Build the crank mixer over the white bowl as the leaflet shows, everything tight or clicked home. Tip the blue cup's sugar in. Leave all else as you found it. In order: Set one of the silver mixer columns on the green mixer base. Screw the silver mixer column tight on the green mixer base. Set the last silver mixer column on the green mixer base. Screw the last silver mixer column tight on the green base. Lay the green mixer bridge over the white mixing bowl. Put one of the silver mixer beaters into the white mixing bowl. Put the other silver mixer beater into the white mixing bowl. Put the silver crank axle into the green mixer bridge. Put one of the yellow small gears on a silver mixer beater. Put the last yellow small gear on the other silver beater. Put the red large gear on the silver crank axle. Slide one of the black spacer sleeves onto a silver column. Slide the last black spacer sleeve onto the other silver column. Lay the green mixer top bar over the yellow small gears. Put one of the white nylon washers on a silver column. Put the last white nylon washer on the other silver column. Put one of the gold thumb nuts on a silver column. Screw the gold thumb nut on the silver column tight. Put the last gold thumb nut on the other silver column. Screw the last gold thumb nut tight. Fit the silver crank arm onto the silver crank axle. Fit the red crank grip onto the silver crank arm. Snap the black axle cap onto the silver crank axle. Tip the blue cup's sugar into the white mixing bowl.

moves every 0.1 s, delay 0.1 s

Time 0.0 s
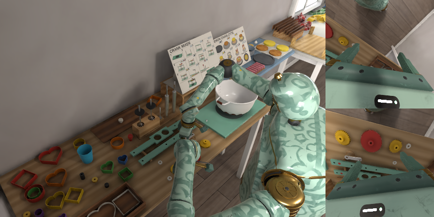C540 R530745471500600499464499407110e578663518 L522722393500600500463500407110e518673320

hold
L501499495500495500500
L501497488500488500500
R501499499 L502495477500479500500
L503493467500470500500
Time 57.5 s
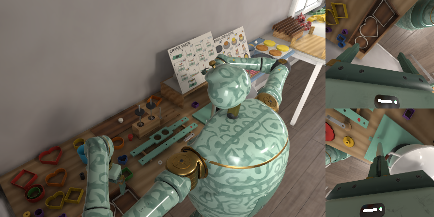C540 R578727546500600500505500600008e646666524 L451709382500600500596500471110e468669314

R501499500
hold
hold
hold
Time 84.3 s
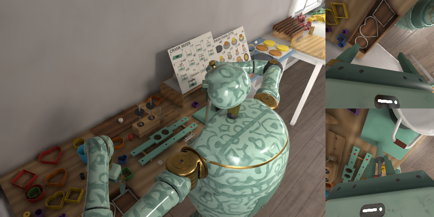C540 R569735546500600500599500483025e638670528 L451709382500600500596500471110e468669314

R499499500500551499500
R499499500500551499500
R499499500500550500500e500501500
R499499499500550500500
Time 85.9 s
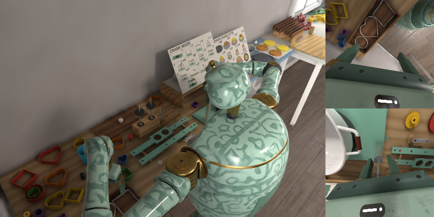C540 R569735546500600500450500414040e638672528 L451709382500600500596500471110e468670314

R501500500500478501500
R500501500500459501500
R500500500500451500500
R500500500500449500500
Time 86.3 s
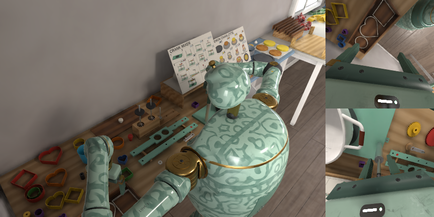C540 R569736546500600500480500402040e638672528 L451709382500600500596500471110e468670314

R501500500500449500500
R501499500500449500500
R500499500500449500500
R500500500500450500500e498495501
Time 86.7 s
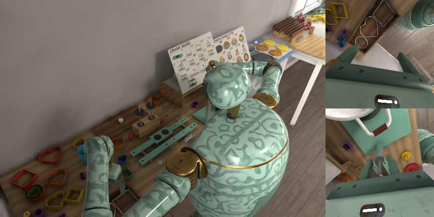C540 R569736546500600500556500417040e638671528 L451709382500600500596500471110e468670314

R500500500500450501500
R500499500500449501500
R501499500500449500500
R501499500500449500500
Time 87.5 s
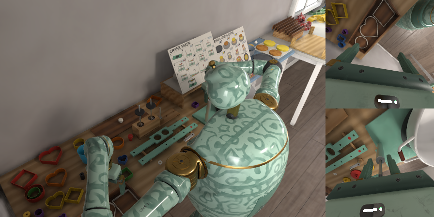C540 R569736546500600500589500546040e638669528 L451709382500600500596500471110e468670314

R500499499501450500500
R500500500500450501500
R501500500500449501500
R500499500500449500500e499494500 Le500501500
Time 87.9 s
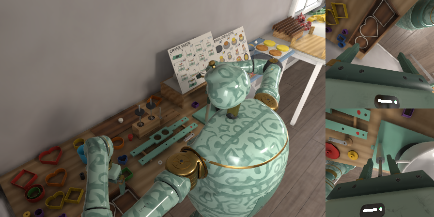C540 R569736546500600500521500598040e638668528 L451709382500600500596500471110e468670314

R500499500500449500500
R500499500500450500500
R501500500500450500500
R501500500500449500500
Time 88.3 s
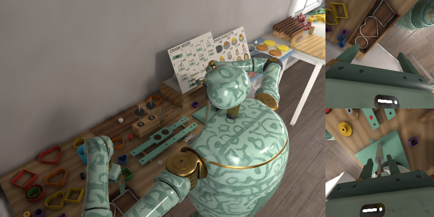C540 R569735546500600500454500589040e637666528 L451709382500600500596500471110e468670314

R500500500500449500500
R500499499500449500500e499495499
R500499500500450500500
R500499500500449500500
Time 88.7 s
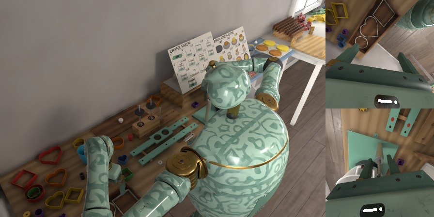C540 R569736546500600500402500522040e637665528 L451709382500600500596500471110e468669314

R501500500499449500500
R500500500499453500460
R500500500500471500500
hold
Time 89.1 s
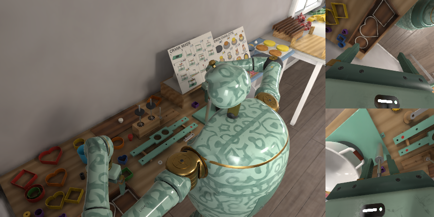C540 R569736546500600500414500449025e637664528 L451709382500600500596500471110e468669314

hold
R500500499500504500500
R500500499500522500500e500498499
R500500499500543500500
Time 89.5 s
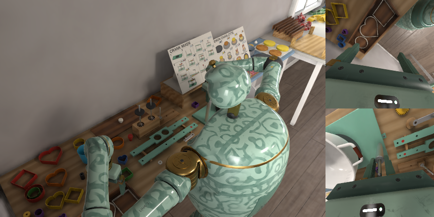C540 R569736546500600500418500443025e637664528 L451709382500600500596500471110e468669314

R500500499500552500500
R500500499500553500500
R499500499500553500500
R499500499500553500500
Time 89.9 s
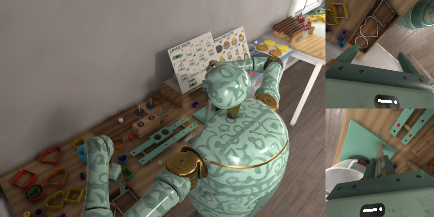C540 R569736546500600500401500512025e637665528 L451709382500600500596500471110e468670314

R499500499500553500500
R499500499500553500500e499501501
R499500499500553500500
R499500499499553500500
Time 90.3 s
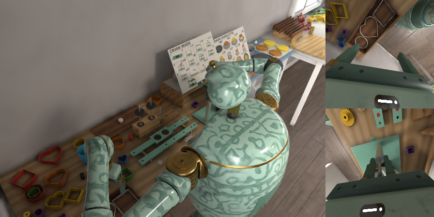C540 R569736546500600500441500581025e638666528 L451709382500600500596500471110e468670314

R499499499499553500500
R498499499500553500500
R498499499500553500500
R498499500500552500500e501501500
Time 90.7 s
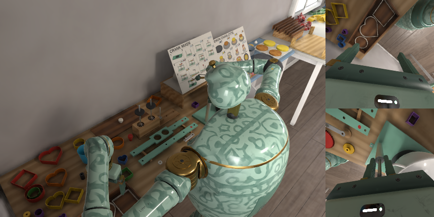C540 R570736546500600500508500600025e638668528 L451709382500600500596500471110e468670314

R498499500500553500500
R498499500500553500500
R498499500500553500500
R498499500501553500500e501501500
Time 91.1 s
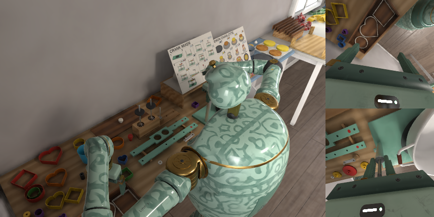C540 R570736546500600500584500555025e638669528 L451709382500600500596500471110e468669314

R499499500501554500500
R499499500500553500500
R499499500500553500500
R499499500500554500500
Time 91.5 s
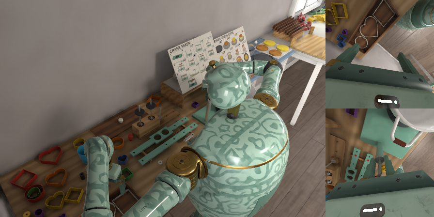C540 R569736546500600500597500477025e638670528 L451709382500600500596500471110e468670314

R499499500500555500500e500500500
R499499500500554500500
R499500500499554499500
R500500500500551500500
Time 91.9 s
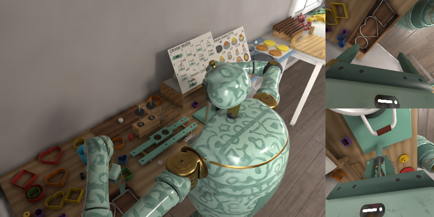C540 R569735546500600500550500413025e638671528 L451709382500600500596500471110e468669314

R500500500500532500500
hold
R501500499
hold
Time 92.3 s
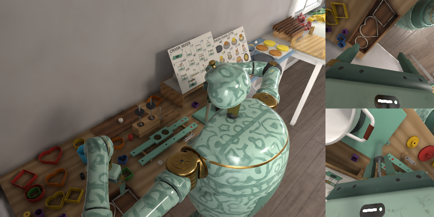C540 R569735546500600500504500400025e638672528 L451709382500600500596500471110e468669314

R501500499500501500519
hold
hold
hold
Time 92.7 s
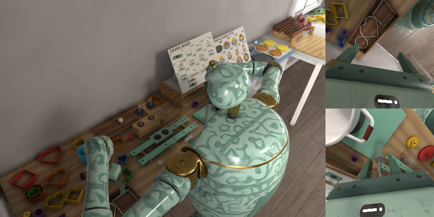C540 R569736546500600500504500400044e638672528 L451709382500600500596500471110e468669314

R500498500
R500490500
R500480500
R500468499
R499459499500499500503
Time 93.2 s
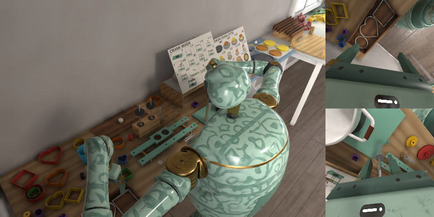C540 R569733546500600500503500400044e639671528 L451709382500600500596500471110e468669314

R494457497500498499500
R486463493500496499511e486483505 Le500500501
R474488488500492500500
R463512484500489500510
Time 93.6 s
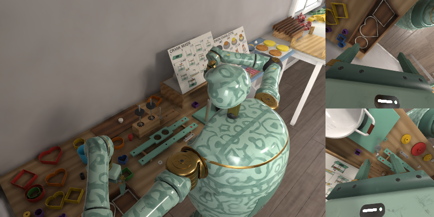C540 R566714544500600500507500400057e636665529 L451709382500600500596500471110e468669314

R458523481499488500500
R457524480500488500510
R457524480500487500500
R456524480500487500503
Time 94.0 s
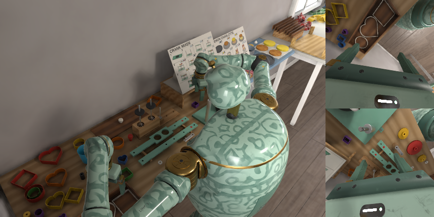C540 R549721536500600500524500403077e620666534 L451709382500600500596500471110e468669314

R456524480500487501500
R457524481500487501500
R457524481500487501500
R457524480500488501500e454510494
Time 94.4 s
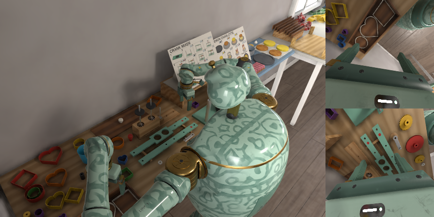C540 R529732528501600500543499410080e600670535 L451709382500600500596500471110e468669314

R457524480501488501500
R457524480501487501500
R460522482500488501500
R465520484500490501500
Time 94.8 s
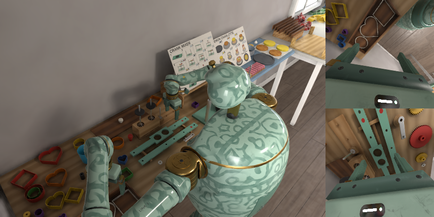C540 R511742519501600500559499419080e580675531 L451709382500600500596500471110e468669314

R474515488500492501500
R484509492500495501500
R492504496
R498501499
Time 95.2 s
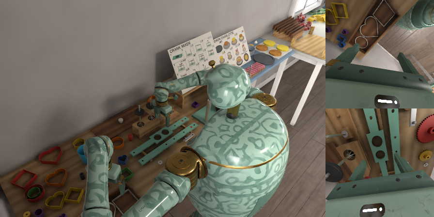C540 R499749513501600500568499427080e568679525 L451709382500600500596500471110e468669314

hold
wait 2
R500500500
hold
hold
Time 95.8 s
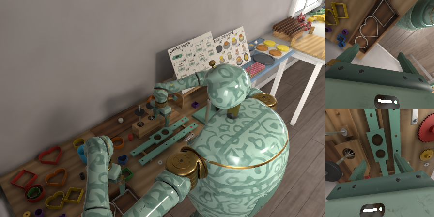C540 R498749513500600500568500427080e567679525 L451709382500600500596500471110e468669314

R501508501
R501519501
R500530502
R500537503
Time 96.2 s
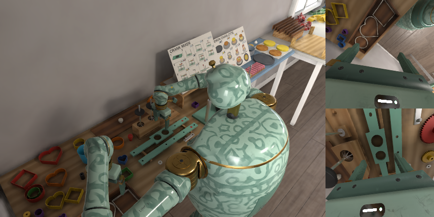C540 R498755513501600500568499427080e567682525 L451709382500600500596500471110e468669314

R500539501
R500535500
R500528500501500501500
R500521500
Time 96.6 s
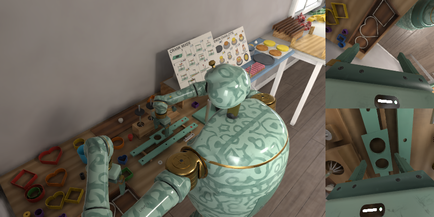C540 R498770514501600500568499427080e566692522 L451709382500600500596500471110e468669314

R500515500
R500510500
R501506500
hold
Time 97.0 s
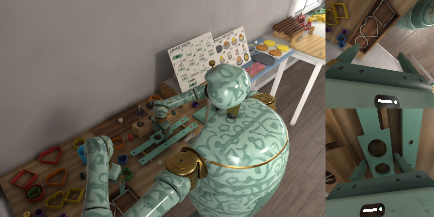C540 R498778514500600500568500427080e565696520 L451709382500600500596500471110e468669314

hold
R500499500500500500460
R500499500500500500460
R500499500500500500460
